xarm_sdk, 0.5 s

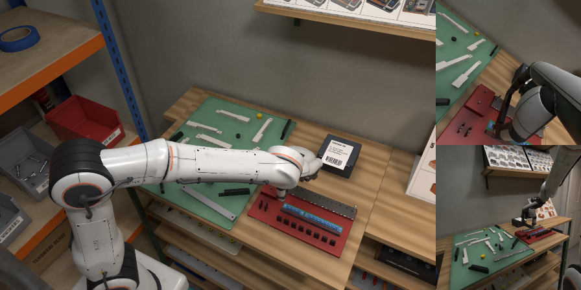R 529 -288 980, 7 1 -100, 100 -4 6, 55, tips 21 14 177, 21 116 178, 9 64 89, -15 61 79, -31 60 72. Base. Camera -86 -450 1801, 58 38 -71, 47 -88 -9
arm.set_servo_cartesian([528.5, -288.0, 980.4, 176.3, -0.8, 87.7])
arm.set_gripper_position(344)
arm.move_thumb(20.9, 13.6, 176.6)
arm.move_index(20.8, 115.8, 177.8)
arm.move_middle(8.8, 64.4, 88.9)
arm.move_ring(-14.7, 61.2, 79.5)
arm.move_little(-31.3, 59.6, 72.3)
base.move(0.0, 0.0, 0.0)

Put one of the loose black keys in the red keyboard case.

arm.set_servo_cartesian([517.9, -308.8, 956.9, 176.8, 0.0, 86.6])
arm.set_gripper_position(248)
arm.move_thumb(21.2, 24.0, 176.4)
arm.move_index(21.6, 106.0, 177.2)
arm.move_middle(8.8, 64.4, 88.8)
arm.move_ring(-15.0, 61.7, 79.1)
arm.move_little(-30.6, 59.6, 72.3)
base.move(-0.1, -0.1, 0.0)
